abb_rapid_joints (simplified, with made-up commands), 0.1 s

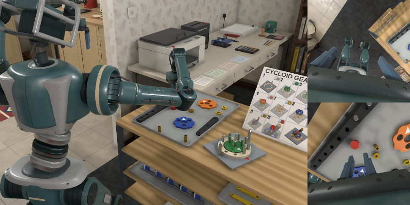R joints 56 56 -39 83 -111 108 -14, 489 -424 97, -2 0 -100, 49 -87 -1, 26. L joints 137 19 -96 93 -45 97 -106, 352 27 372, 0 0 -100, 0 -100 0, 110. Torso joints 357. Base. Camera -868 -571 780, 86 17 -47, 19 -98 -1
T_ROB_R: MoveAbsJ [55.8,56.5,-39.5,82.7,-111.1,108.4,-14.5], v10, fine, tool0;
T_ROB_R: g_MoveTo 25.6;
T_ROB_L: MoveAbsJ [136.8,18.5,-96.4,92.6,-45.4,97.0,-105.7], v10, fine, tool0;
T_ROB_L: g_MoveTo 110.0;
Set_torso [357.0];
Set_base [0.0,0.0,0.0];

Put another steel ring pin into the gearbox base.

T_ROB_R: MoveAbsJ [65.1,47.4,-47.3,69.9,-114.6,106.0,-30.5], v600, fine, tool0;
T_ROB_L: MoveAbsJ [136.7,18.5,-96.5,92.6,-45.4,96.9,-105.7], v10, fine, tool0;
Set_base [0.0,0.1,0.0];
